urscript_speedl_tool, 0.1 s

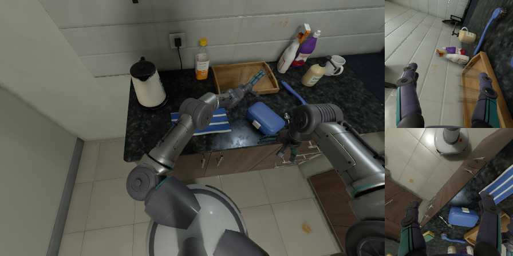R 251 438 171, 0 100 0, -79 0 61, 83, tips 0 -50 96, 8 49 97, -8 49 97. L 296 501 511, 83 3 56, 7 98 -16, 83, tips 0 50 96, 8 -49 97, -8 -49 97. Camera 705, 0 87 49, 100 0 0

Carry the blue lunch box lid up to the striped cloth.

speedl(in_tool([0.004, -0.009, 0.084, 0.00, 0.00, 0.00]), a=5) # right
rq_move(0) # right
set_thumb([0.000, 0.000, 0.000]) # right
set_index([0.000, 0.000, 0.000]) # right
set_middle([0.000, 0.000, 0.000]) # right
speedl(in_tool([0.000, 0.000, 0.000, 0.00, 0.00, 0.00]), a=5) # left
rq_move(0) # left
set_thumb([0.000, 0.000, 0.000]) # left
set_index([0.000, 0.000, 0.000]) # left
set_middle([0.000, 0.000, 0.000]) # left
